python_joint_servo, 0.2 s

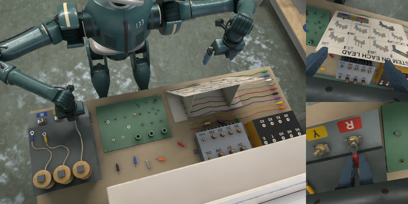R joints 102 70 -109 125 -91 81 -126, 362 -283 924, 0 0 -100, -1 100 0, 9. L joints 148 71 -112 110 -61 115 -138, 330 349 1182, 0 0 -100, 0 100 0, 110. Torso joints 385. Base. Camera 763 -142 1987, -35 20 -92, 25 96 11
right.servo_j([1.772, 1.217, -1.899, 2.178, -1.588, 1.415, -2.199])
right.gripper.move(0.009)
left.servo_j([2.586, 1.242, -1.958, 1.926, -1.057, 1.999, -2.406])
left.gripper.move(0.110)
torso.move(0.385)
base.move(0.000, 0.000, 0.000)

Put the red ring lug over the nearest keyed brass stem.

right.servo_j([1.763, 1.216, -1.903, 2.179, -1.596, 1.408, -2.196])
right.gripper.move(0.006)
